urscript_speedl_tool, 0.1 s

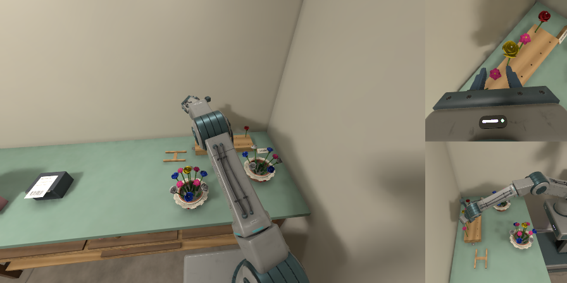R -22 571 799, 37 81 45, 77 0 -64, 44. Base. Camera 736, 0 67 75, 100 0 0

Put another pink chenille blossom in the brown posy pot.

speedl(in_tool([-0.053, 0.001, 0.064, 0.09, 0.06, -0.03]), a=5)
rq_move(154)
set_base([0.000, 0.000, 0.00])
